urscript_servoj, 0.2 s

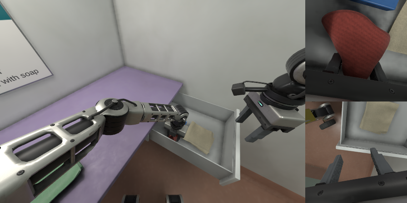R joints 102 81 -92 133 -82 96 -27, 304 -297 962, 0 -1 -100, 99 -17 0, 60. L joints 70 -17 -112 47 -94 65 37, 421 -120 691, 0 0 -100, -52 -85 0, 48. Torso joints 371. Base. Head 0 43. Camera 123 0 1249, 73 0 -68, 0 -100 0
servoj([1.7865, 1.4078, -1.6100, 2.3277, -1.4292, 1.6767, -0.4718]) # right
rq_move(116) # right
servoj([1.2178, -0.2990, -1.9592, 0.8231, -1.6379, 1.1398, 0.6505]) # left
rq_move(144) # left
set_torso([0.371])
set_base([0.000, 0.000, 0.0000])
set_head([-0.0005, 0.7503])

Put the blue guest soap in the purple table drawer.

servoj([1.2165, -0.3013, -1.9581, 0.8150, -1.6365, 1.1404, 0.6444]) # left
rq_move(89) # left
